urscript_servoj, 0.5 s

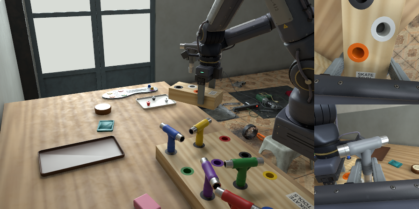R joints -14 80 27 54 45 63 67, 488 278 984, -38 92 -10, 92 38 0, 20. L joints 19 21 7 119 -35 41 42, 375 294 869, -1 0 -100, 44 -90 0, 80. Torso joints 496. Camera -335 936 1264, 78 -48 -41, -52 -85 1
servoj([-0.2463, 1.3965, 0.4632, 0.9358, 0.7908, 1.1006, 1.1713]) # right
rq_move(208) # right
servoj([0.3288, 0.3729, 0.1282, 2.0807, -0.6183, 0.7160, 0.7249]) # left
rq_move(70) # left
set_torso([0.496])

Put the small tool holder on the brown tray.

servoj([-0.3513, 1.4839, 0.4825, 0.8641, 0.8129, 1.0146, 1.1746]) # right
rq_move(255) # right
servoj([0.3151, 0.3555, 0.1482, 2.0973, -0.6246, 0.7243, 0.6849]) # left
rq_move(93) # left
